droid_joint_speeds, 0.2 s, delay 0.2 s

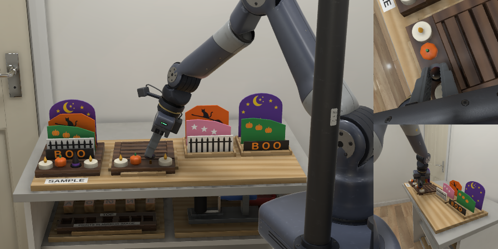R joints -30 43 87 27 33 123, 502 319 75, 17 38 -91, 92 -40 0, 17. Torso joints 512. Camera -976 774 708, 88 -33 -34, -36 -93 -1

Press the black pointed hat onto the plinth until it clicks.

[0.01, -0.01, 0.01, 0.01, 0.00, -0.01, 1.00, 0.000]
